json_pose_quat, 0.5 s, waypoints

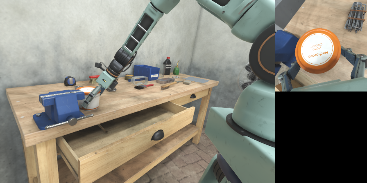R 519 -432 912, 55 -6 -83, -12 -99 -1, 133. Camera 299 264 1195, -1 -96 -29, -100 -1 9
{"arm": {"position": [0.519, -0.432, 0.912], "rotation": [0.015, 0.955, -0.061, 0.290], "gripper": 0.133}}

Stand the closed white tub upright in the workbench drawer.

{"arm": {"position": [0.520, -0.432, 0.912], "gripper": 0.095}}
